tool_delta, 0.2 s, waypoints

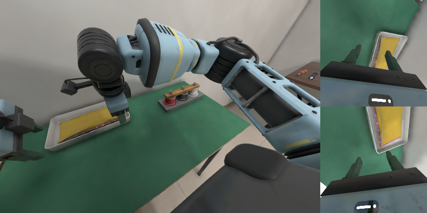R -144 259 268, -17 94 29, -47 -34 82, 70. L -333 264 150, -17 94 29, -48 -33 81, 70. Base. Camera 1146, 0 67 74, 100 0 0

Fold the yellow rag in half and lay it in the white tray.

done
